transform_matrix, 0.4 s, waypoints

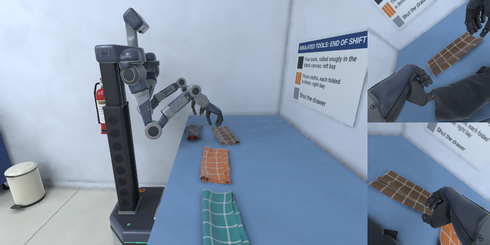R 492 -114 932, -1 14 -99, 100 7 0, 19, tips 15 30 125, 21 64 125, 4 64 125, -12 65 122, -27 67 109. L 407 112 938, 0 -7 -100, -100 -1 0, 20, tips 15 -30 124, 21 -65 126, 4 -64 125, -13 -65 122, -27 -67 109. Base. Camera 379 -1205 1282, -5 95 -30, 100 4 -4
right matrix: -0.075 0.997 -0.006 0.492 0.987 0.075 0.140 -0.114 0.140 0.004 -0.990 0.932; gripper: 0.019; thumb: 0.015 0.030 0.125; index: 0.021 0.064 0.125; middle: 0.004 0.064 0.125; ring: -0.012 0.065 0.122; little: -0.027 0.067 0.109
left matrix: 0.008 -1.000 -0.001 0.407 -0.997 -0.007 -0.074 0.112 0.074 0.002 -0.997 0.938; gripper: 0.020; thumb: 0.015 -0.030 0.124; index: 0.021 -0.065 0.126; middle: 0.004 -0.064 0.125; ring: -0.013 -0.065 0.122; little: -0.027 -0.067 0.109
base: 0.000 0.000 0.000

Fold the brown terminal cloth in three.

right matrix: -0.074 0.997 -0.006 0.492 0.987 0.075 0.140 -0.114 0.140 0.005 -0.990 0.933; thumb: 0.015 0.030 0.124; index: 0.021 0.063 0.125; middle: 0.004 0.065 0.125; little: -0.027 0.068 0.109
left matrix: -0.004 -0.997 -0.081 0.378 -0.998 0.009 -0.055 0.114 0.055 0.081 -0.995 0.904; thumb: 0.014 -0.029 0.124
